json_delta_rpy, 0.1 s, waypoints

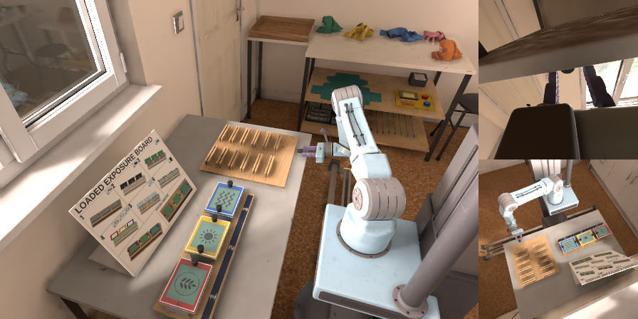R 306 -491 746, 98 2 -19, -2 100 -1, 35. Base. Camera 244 689 1665, 24 -72 -65, -95 -30 -1

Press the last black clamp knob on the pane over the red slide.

{"arm": {"position": {"x": 10.6, "y": 2.8, "z": -1.9}}, "base": {"forward": 0.0, "left": 0.5, "turn_left": 0.0}}
